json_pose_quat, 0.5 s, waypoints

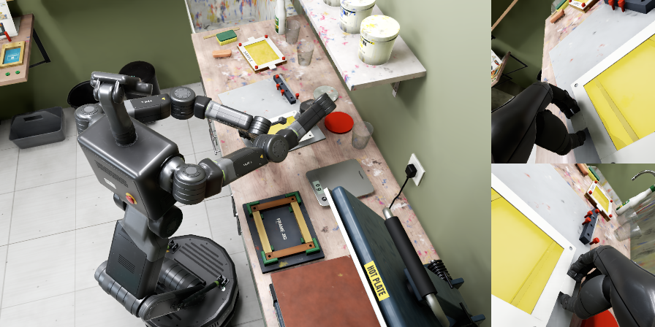R 681 -241 32, 10 -3 -99, 49 87 3, 28, tips 15 25 124, 21 68 126, 4 68 126, -12 63 122, -28 64 109. L 463 -115 32, 1 3 -100, -50 -86 -3, 27, tips 15 -25 125, 24 -68 125, 6 -68 125, -10 -40 61, -21 -40 55. Base. Camera -452 -846 1383, 47 40 -79, 60 -80 -5
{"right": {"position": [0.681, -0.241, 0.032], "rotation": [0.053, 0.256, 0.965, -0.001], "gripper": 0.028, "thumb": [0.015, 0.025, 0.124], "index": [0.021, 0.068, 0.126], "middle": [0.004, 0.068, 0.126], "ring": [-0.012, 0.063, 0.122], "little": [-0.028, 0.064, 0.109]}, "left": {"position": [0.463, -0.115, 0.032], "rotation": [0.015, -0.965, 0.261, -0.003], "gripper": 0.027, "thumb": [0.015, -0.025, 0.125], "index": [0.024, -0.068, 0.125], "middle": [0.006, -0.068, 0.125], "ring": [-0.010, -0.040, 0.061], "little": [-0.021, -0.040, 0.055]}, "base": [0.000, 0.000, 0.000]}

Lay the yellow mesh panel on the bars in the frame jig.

{"right": {"position": [0.681, -0.241, 0.045], "rotation": [0.053, 0.263, 0.963, 0.000], "gripper": 0.013, "thumb": [0.016, 0.037, 0.121], "index": [0.021, 0.062, 0.124], "middle": [0.004, 0.063, 0.124]}, "left": {"position": [0.463, -0.116, 0.045], "gripper": 0.012, "thumb": [0.016, -0.038, 0.121], "index": [0.023, -0.061, 0.124], "middle": [0.006, -0.063, 0.124], "ring": [-0.010, -0.041, 0.057], "little": [-0.021, -0.041, 0.052]}}
